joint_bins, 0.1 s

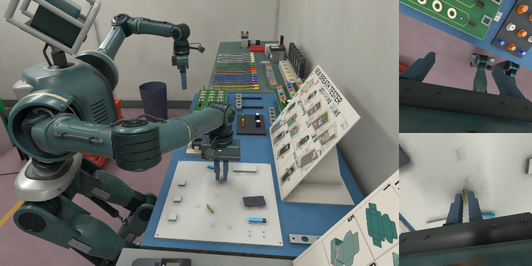R joints 101 38 -108 96 -82 78 -22, 486 -176 18, 0 0 -100, -98 22 0, 12. L joints -26 117 34 112 114 -86 35, 387 343 145, 0 0 -100, 0 -100 0, 110. Torso joints 269. Base. Camera 403 -881 567, 3 87 -49, 100 -6 -5

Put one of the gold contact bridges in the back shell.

128 128 128 128 128 128 128 0 128 128 128 128 128 128 128 255 128 128 128 128
